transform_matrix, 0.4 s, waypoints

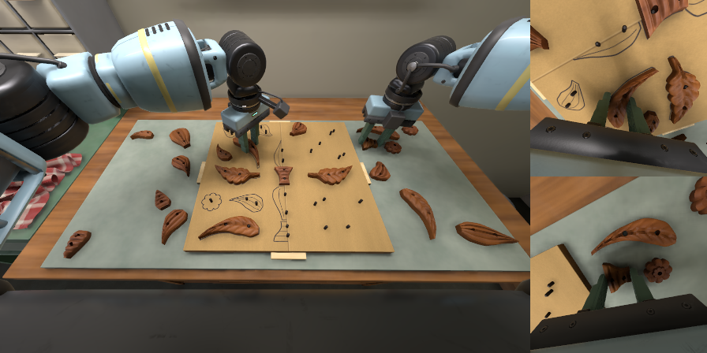R 597 -307 28, 0 1 -100, -19 -98 -1, 39. L 568 41 42, 1 0 -100, -77 64 0, 29. Base. Head 0 55. Camera 217 0 387, 57 0 -82, 0 -100 0
right matrix: 0.983 -0.185 0.001 0.597 -0.185 -0.983 0.006 -0.307 0.000 -0.006 -1.000 0.028; gripper: 0.039
left matrix: -0.637 -0.771 0.006 0.568 -0.771 0.637 0.000 0.041 -0.003 -0.005 -1.000 0.042; gripper: 0.029
base: 0.000 0.000 0.000
head: 0.000 0.960

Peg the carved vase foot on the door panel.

right matrix: 0.983 -0.186 0.000 0.598 -0.186 -0.983 0.005 -0.307 -0.001 -0.005 -1.000 0.027; gripper: 0.030
left matrix: -0.635 -0.773 -0.003 0.569 -0.773 0.635 -0.003 0.043 0.004 0.000 -1.000 0.039; gripper: 0.000
